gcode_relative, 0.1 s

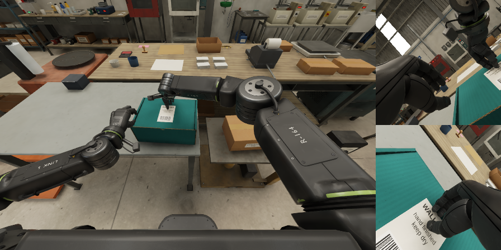R 626 110 141, 0 0 -100, 96 28 0, 15, tips 13 25 104, 17 53 105, 4 53 105, -10 53 102, -24 56 92. L 483 223 206, 71 0 -71, -71 2 -71, 19, tips 13 -23 105, 19 -55 105, 5 -55 105, -8 -34 55, -18 -33 50. Base. Head 0 50. Camera 130 2 577, 64 0 -77, 0 -100 0

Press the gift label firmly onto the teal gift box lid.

T1 G91 G1 X0.0 Y0.0 Z0.0 A0.0 B0.0 C0.0 S17.0
T1 M100 (index) -0.1 -0.6 1.5
T2 G91 G1 X-2.0 Y11.3 Z3.8 A-0.5 B1.4 C0.4 S18.6
